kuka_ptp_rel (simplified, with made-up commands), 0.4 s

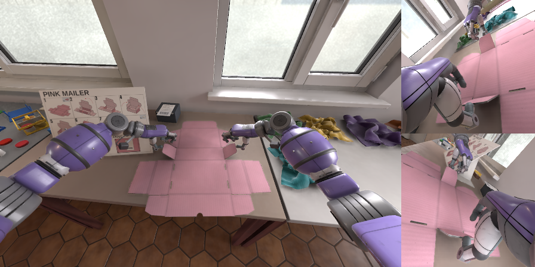R joints 65 32 -29 77 83 -68 -56, 580 -140 855, 10 23 -97, 37 89 25, 22, tips 17 21 105, 17 73 107, 6 44 75, -10 40 66. L joints 74 43 -51 78 100 -54 -55, 576 151 855, 10 -23 -97, -40 88 -25, 21, tips 16 -22 105, 17 -72 107, 6 -44 74, -10 -40 66. Torso joints 421. Base. Head 0 43. Camera 171 0 1308, 73 0 -68, 0 -100 0

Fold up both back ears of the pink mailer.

R: PTP_REL {A1 -2.29, A2 -1.17, A3 -0.83, A4 6.03, A5 -3.59, A6 7.21, A7 8.54}
R: GRIP(19.3)
R: SET_thumb({thumb_x -1.0, thumb_y -0.6, thumb_z 0.1})
L: PTP_REL {A1 -1.53, A2 -0.79, A3 -0.49, A4 5.91, A5 -5.67, A6 8.12, A7 10.15}
L: GRIP(19.3)
L: SET_thumb({thumb_x -0.2, thumb_y 0.3, thumb_z 1.1})
